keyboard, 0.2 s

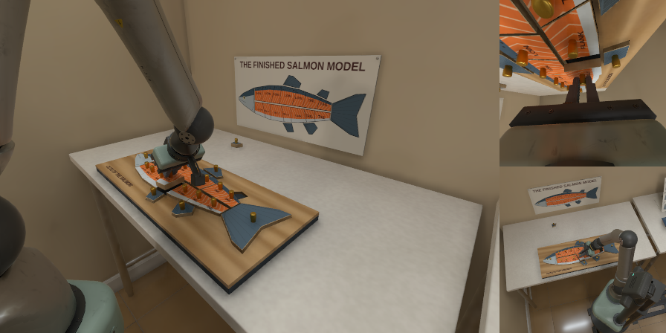R -217 280 593, -48 70 54, -75 0 -67, 12. Base. Camera 1172, -1 42 91, 100 2 0

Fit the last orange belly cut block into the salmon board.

> f3 x12
